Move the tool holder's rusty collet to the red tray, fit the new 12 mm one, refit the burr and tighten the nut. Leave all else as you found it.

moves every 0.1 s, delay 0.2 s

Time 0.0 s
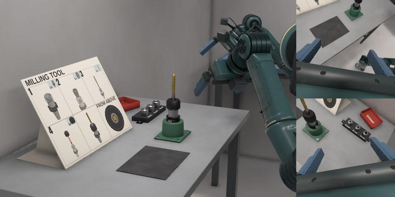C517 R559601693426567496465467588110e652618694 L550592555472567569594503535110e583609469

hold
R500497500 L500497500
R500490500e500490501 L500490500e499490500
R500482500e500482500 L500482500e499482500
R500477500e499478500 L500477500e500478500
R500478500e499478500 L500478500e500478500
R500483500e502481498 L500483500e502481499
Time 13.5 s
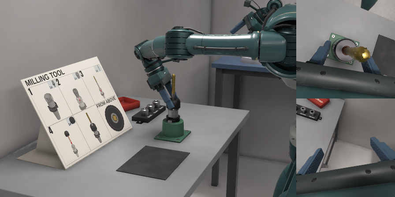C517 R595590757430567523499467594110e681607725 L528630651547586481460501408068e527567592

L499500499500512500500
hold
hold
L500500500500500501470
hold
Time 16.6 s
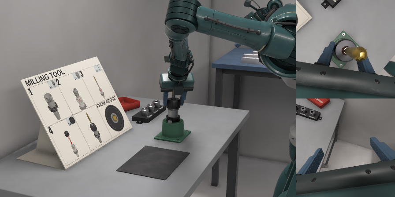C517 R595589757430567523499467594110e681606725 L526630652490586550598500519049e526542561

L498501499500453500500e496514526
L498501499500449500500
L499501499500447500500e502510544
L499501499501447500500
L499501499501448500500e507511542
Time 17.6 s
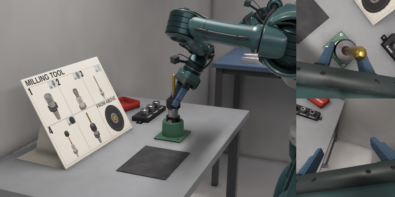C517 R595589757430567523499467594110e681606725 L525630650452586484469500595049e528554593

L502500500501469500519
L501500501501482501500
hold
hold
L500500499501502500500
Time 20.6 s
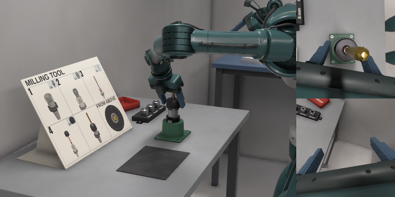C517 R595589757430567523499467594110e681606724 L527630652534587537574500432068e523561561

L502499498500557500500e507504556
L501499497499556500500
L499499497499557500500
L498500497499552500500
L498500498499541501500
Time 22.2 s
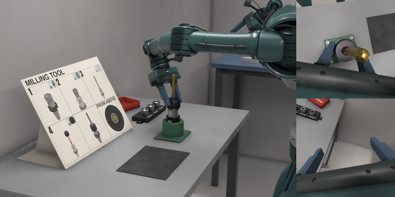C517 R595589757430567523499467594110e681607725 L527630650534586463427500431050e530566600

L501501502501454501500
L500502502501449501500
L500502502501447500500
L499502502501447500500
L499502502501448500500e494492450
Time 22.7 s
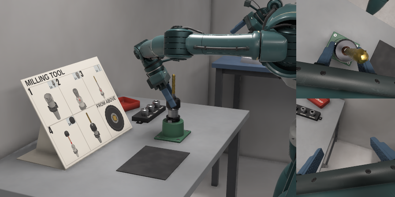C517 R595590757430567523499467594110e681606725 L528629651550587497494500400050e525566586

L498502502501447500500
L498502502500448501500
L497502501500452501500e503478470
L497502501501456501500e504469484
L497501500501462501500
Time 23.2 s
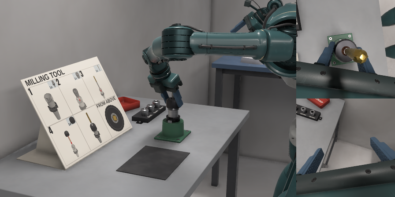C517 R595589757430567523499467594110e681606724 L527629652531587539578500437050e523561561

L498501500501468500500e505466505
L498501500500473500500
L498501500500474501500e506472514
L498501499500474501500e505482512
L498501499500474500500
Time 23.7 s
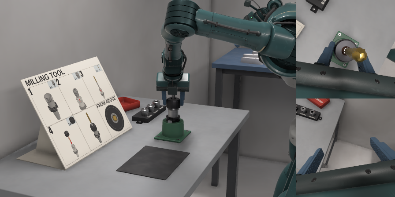C517 R595589757430567523499467594110e681606724 L527630653503586551600500494050e525544560

L498501499499473500500
L498501499499473500500
L498501499500467500500
L498501499500458500500e497512522
L498501499500452501500
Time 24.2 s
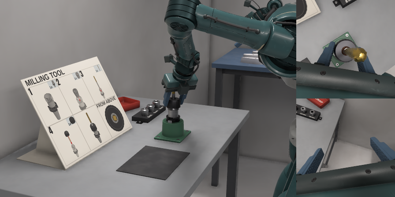C517 R595589757430567523499467594110e681606725 L526630652479586546591500542050e526541564

L498500498500449501500e501510540
L499500498500448500500
L499500498500447500500e507510544
L500500498501448501500
L500500498501448501500
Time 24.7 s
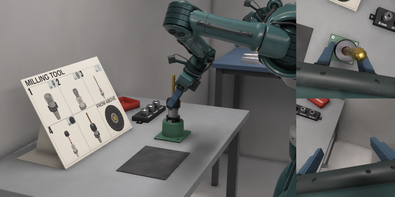C517 R595589757430567523499467594110e681606725 L525630651451587512524500597050e526547580

L501500499501448501500
L501500499501448501500e509515527
L502500499501454501500
L501500500501464501500
L501500501501477501519
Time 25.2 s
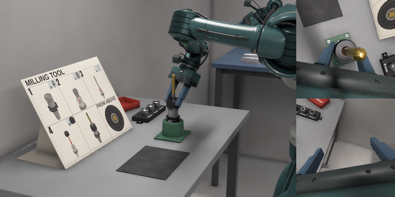C517 R595589757430567523499466594110e681606725 L525630650462586467435500576050e530554598

hold
hold
L501500500500500500500
hold
L500500500
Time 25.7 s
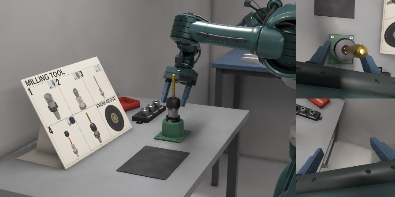C517 R595589757430567523499467594110e681606725 L526630650472586458417499555069e532558602

L499500500500506500500
L499500500500517500500
L499500501500531500500
L498500501500544500500
L498500502499553500500
L499500502499556500500e491482469
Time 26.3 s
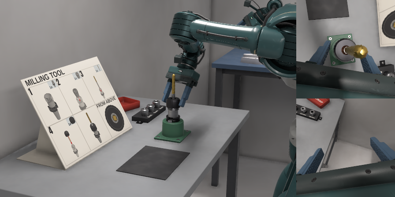C517 R595589757430567523499467594110e681606725 L525630650463586466432499574069e531555600

L500500502499556499500
L501500503499556499500
L501501503500556500500e493489455
L501501502500556500500
L501500501499552499500e499490459
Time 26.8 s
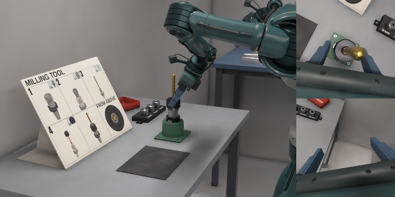C517 R595589757430567523499467594110e681606725 L525630651451586513526500597069e526548582

L501500501500546499500
L502500501500542500500e506480485
L502500501500536500500
L501498501500529500500
L500500501500526500500e498506491
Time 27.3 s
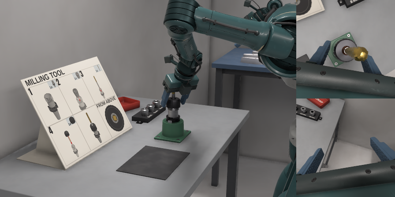C517 R595589757430567523499467594110e681606725 L526630652481587546592500539069e526541564

L500501501500525500500e493525483
L501502499500526500500e491538479
L502501499499530500500
L502500499500534500500
L503500500500536500500
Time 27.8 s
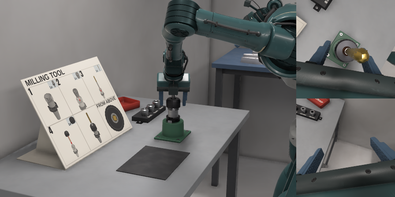C517 R595589757430567523499467594110e681606725 L526630652505586550600500490069e525546559

L502501499500542500500
L502501499499549500500
L502500499500554500500
L502499499500556500500
L502500497500557500500
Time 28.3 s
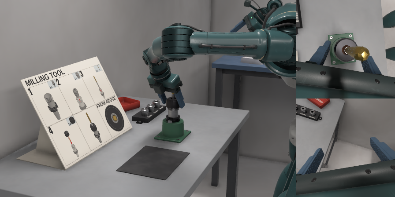C517 R595589757430567523499467594110e681606724 L527630652537587534568500427069e523562562

L501500497499557500500e510502554
L500500497499557501500
L499499498499556501500
L498500498499547501500
L498500498499535501470
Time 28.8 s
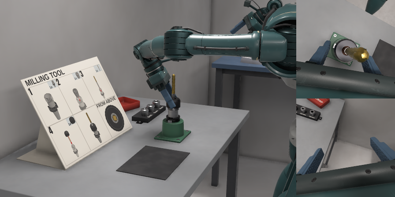C517 R595590757430567523499467594110e681606725 L528630651549586486472501404069e526566589

L498500498500520501500
L499500499500508500500
hold
hold
hold
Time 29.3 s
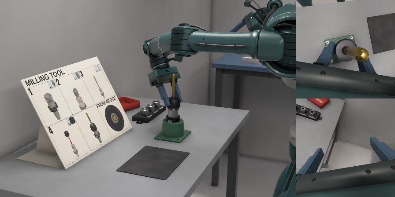C517 R595589757430567523499467594110e681606725 L527630650534587463426500432050e530566600

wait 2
L500501501500490500500
L501501501500478501500
L501501501500465501500e490499477
L501501502500455500500
L501502502500450500500
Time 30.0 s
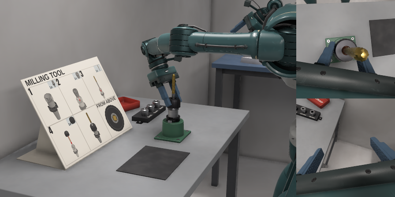C517 R595589757430567523499467594110e681606725 L527629650539587469437500422049e529566598

L500502502500450501500
L500502502500450501500e491495450
L499502502501449501500
L499502502501449501500
L498502502500450501500e500485461
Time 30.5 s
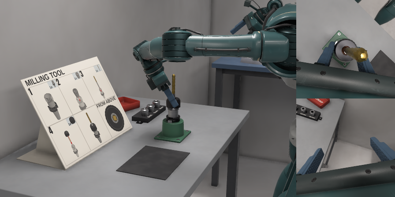C517 R595589757430567523499467594110e681606725 L528629651549586510520500402049e523565576

Re499501500 L498502502500451501500
L498502501501453501500e504470480
L498501501501460500500e505464493
L498501501501467500500
L498501500500471501500
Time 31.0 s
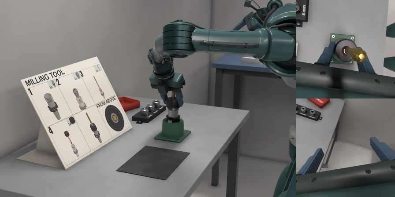C517 R595590757430567523499467594110e681607724 L527629652522586545590500456049e524556557

L498500500500473500500e507469516
L498501500500474500500e504482512
L498501500499474500500
L498501499499474500500
L499501499499472500500
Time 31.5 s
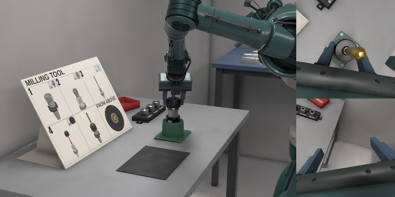C517 R595589758430567523499467594110e681607725 L526629652496586551600500508049e527540562

L498501499500464500500
L498500499500456500500e497513523
L498500499500452500500
L498500499500450500500e502509541
L499500499500449500500
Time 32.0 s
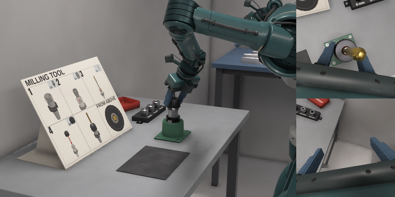C517 R595589757430567523499467594110e681607725 L526629652468586539577500564049e525544568

L499500499500449501500
L499500498501449501500e508511539
L500500498501450501500
L500499499501451500500
L501499499501453500500
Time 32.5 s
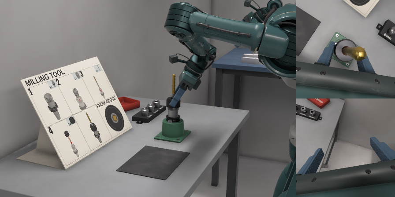C517 R595589757430567523499467594110e681607725 L525629651450586498496500600049e528549589

L501498499501459501500
L502497500500466501500
L501496500501475500500
L501497500501483500500
L501498500500491500500
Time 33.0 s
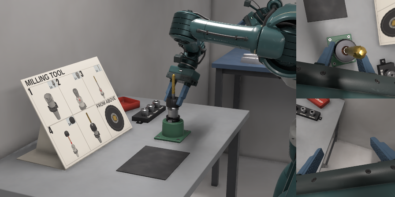C517 R595589757430567523499467594110e681607725 L525629650465586463426500568049e531556601

hold
hold
L500499500
L500495500
L500489500500503499500
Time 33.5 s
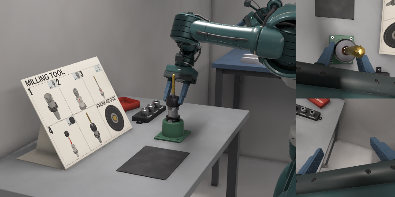C517 R595589757430567523499467594110e681607725 L526628650472586458416499555049e532557602

L500480501500513499500
L499472501500524500500
L499467501500532500500
L499465501500537500500
L499466502500538500500
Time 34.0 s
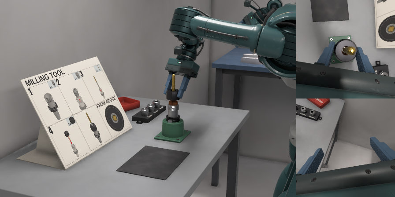C517 R595590757430567523499467594110e681607725 L525621650465586464428500570049e531551599

L500466502499538500500e498473470
L500466500499537500500e498476466
L499468497500535500500e498482463
L496476485500527499500
L493485471499519500500
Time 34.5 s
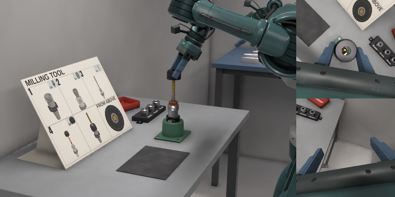C517 R595589758430567523499467594110e681607725 L525602651449586495490500599049e530537584

L490498459499510500500
L490511454500504500500
L490527457500502499500
L492538463
L492545466499501500500e500524469
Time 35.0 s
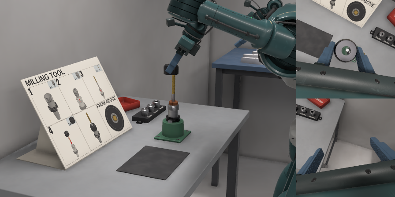C517 R595589757430567523499467594110e681607725 L521597635450586511521500598049e528537557

L493548468e501524471
L494549468500502500500e504526473
L494549468500502500500e505526471
L493548468
L493547469500501500500
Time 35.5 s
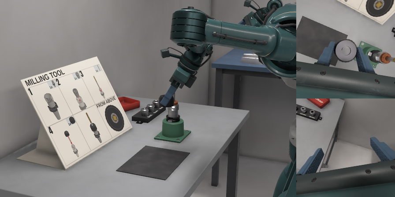C517 R595590757430567523499467594110e681607725 L517621617451586512524500597049e529550540

L494546471499502500500
Re500500501 L495543475e511528480
L497536484
L498529491
L499520497
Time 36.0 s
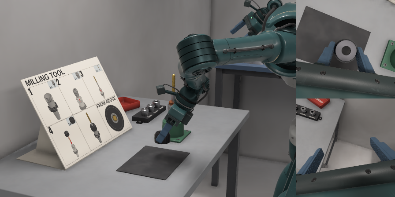C517 R595589757430567523499467594110e681606724 L513646601451586513526500597049e533564527

L501514499
L501508500
L500505500500501500523
hold
L500502500500500500500
